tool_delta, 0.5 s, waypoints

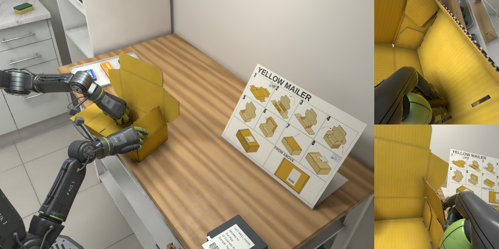R -184 812 880, 18 78 60, 87 -42 28, 64, tips 14 -10 123, 16 95 126, 7 44 74, -10 40 66, -22 39 60. L -267 881 1065, 13 90 41, -87 -10 48, 2, tips 15 -33 126, 21 -48 125, 4 -52 124, -12 -47 121, -27 -49 109. Base. Camera 1761, 0 65 76, 100 0 0

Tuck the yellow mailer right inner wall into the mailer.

R500503503501501499498t504502500i501501500m500500500r501500500l501499499 L505500503500501501498t499485496i499507497m500500500r500500500l499500501 B500500500
